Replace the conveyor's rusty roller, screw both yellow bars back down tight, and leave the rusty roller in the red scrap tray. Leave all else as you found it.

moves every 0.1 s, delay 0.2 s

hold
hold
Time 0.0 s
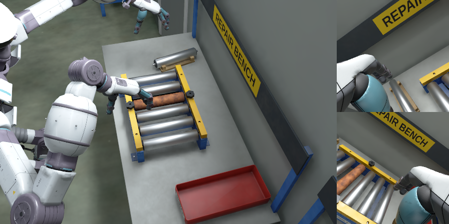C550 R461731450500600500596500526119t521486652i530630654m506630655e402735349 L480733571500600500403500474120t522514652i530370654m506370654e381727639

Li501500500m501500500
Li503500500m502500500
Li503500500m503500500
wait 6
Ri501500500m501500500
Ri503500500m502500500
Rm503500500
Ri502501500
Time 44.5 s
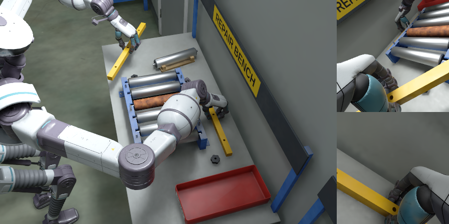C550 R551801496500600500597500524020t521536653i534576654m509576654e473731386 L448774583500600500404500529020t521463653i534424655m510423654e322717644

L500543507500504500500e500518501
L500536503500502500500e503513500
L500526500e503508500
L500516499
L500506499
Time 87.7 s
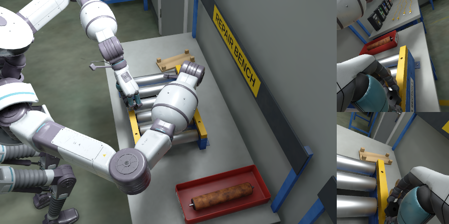C550 R522770506500600500525500597029t521533653i534582655m509583654e469725378 L457773489501600500434500575030t523469653i535420655m509418654e388701610

hold
R500503498
R501503497
hold
hold
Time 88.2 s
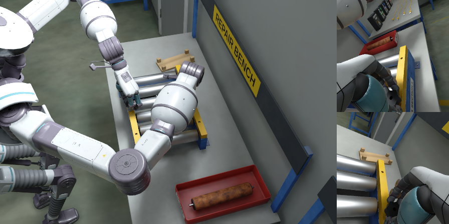C550 R522770506500600501525499597029t521533653i534582655m509583654e469725377 L457773489501600500434500575030t523469653i535420655m509418654e388701610

R500501500t502519495i498489497m500492498
Rt501514496i498491497m500494498
hold
Rt501515497
hold
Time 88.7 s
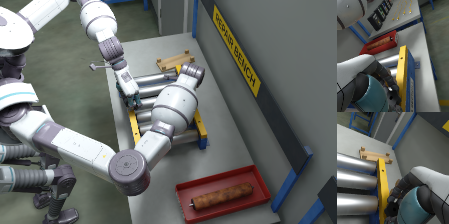C550 R522771505500600500526500597029t521533653i534582655m509584654e469725377 L457773489500600500434500575030t523469653i535420655m509418654e388701610

R500499500
hold
hold
Lt502476493
hold
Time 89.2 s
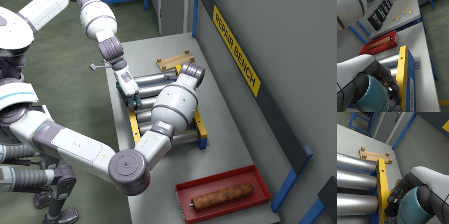C550 R522771505500600500526500597030t521532653i534582654m509583654e469725377 L457773489500600500434500575030t523469653i535420655m509418654e388701610

R500503500t502523494i498488497m500491498 L500502500t503467489i497517494m499515494
R500509500t502524493i498487497m500491497 L500505500t503465488i496518494m499516494
R500511500500493500500t502525493i498486497m500489497 L500505500500493500500i496518494
R500507500500481500500i498485496 L500504500500481500500t504465488
R500506500500472500500t502530490i498483494m499487495e508505515 L501504500500472500500e503481489
R499506500499468500500t501533489i498481494m500486495e510505519 L501504501500468500500
R498506500499466500500t497534488i498479494e512506524 L501504502500466500500t510465488m499518493
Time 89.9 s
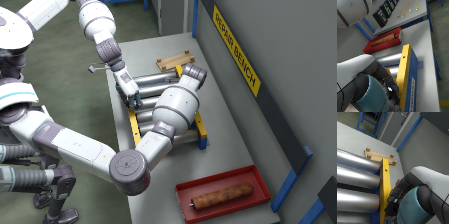C550 R522772505501600501513499599029t524533653i533582655m509582654e469727379 L456773489501600500425501566029t519468653i534421654m508417654e389699609

R498506500499465501500t493533488i498478493e513505528 L502504503500466500500
R496506500499465501500t494533488i498479494m500487495 L502503503501466501500t517466489i497514495m499521492
R495506499499465501500 L501503503501465501500
R498505499499477500500 L501503504501477500500t522466489
R498505500498502501500 L501503505502502500500e498497502
